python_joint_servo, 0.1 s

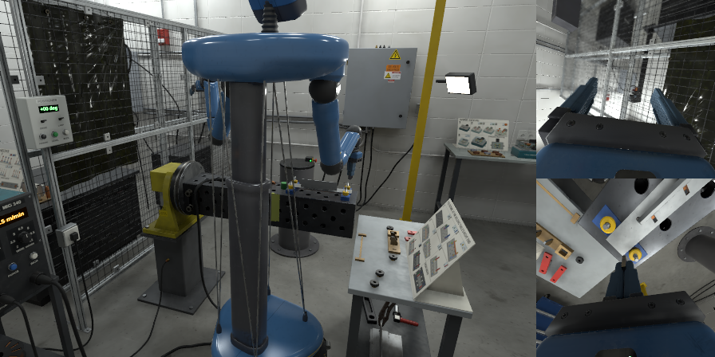R joints -1 18 97 0 -112 19, 540 -207 276, 5 0 -100, 30 95 1, 5. L joints 60 35 135 1 -105 0, 346 676 670, 46 78 -42, -86 50 0, 94. Torso joints 769. Base. Camera -1107 -709 791, 81 50 -31, 53 -85 1
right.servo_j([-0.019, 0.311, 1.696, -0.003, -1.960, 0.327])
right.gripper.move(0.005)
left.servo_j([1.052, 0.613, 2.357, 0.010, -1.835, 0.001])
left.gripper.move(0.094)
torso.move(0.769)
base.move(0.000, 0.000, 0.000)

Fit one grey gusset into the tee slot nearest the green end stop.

right.servo_j([-0.144, 0.327, 1.673, 0.000, -1.963, 0.314])
right.gripper.move(0.000)
left.servo_j([1.052, 0.613, 2.356, 0.011, -1.835, 0.001])
